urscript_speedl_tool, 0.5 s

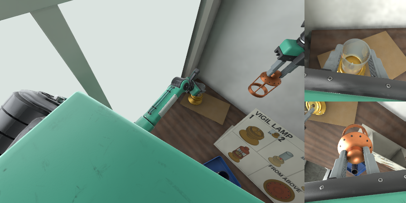R 468 367 359, 0 100 0, 98 0 -20, 31. L 300 651 516, 76 56 34, 41 0 -91, 49. Base. Camera 791, 0 84 54, 100 0 0

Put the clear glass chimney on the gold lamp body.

speedl(in_tool([0.000, 0.000, 0.000, 0.00, 0.00, 0.00]), a=5) # right
rq_move(253) # right
speedl(in_tool([-0.027, 0.001, 0.017, 0.00, 0.00, 0.00]), a=5) # left
rq_move(149) # left
set_base([0.000, 0.000, 0.000])
